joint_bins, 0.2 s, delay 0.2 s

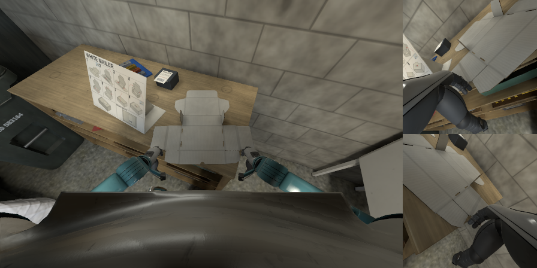R joints -5 42 -43 124 -6 -69 58, 299 -208 24, -5 -3 -100, 100 0 -5, 73, tips 15 3 124, 21 91 125, 4 91 126. L joints -11 35 -34 124 -6 -69 48, 300 203 24, -6 3 -100, -100 1 6, 73, tips 15 -3 125, 21 -90 126, 4 -91 126. Torso joints 450. Base. Head 0 60. Camera 96 0 640, 51 0 -86, 0 -100 0

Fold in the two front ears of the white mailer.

129 124 126 126 126 126 127 195 128 128 128 128 128 128 128 128 128 129 123 126 126 123 124 128 195 128 128 128 128 128 128 128 128 128 128 128 128 128 128 128
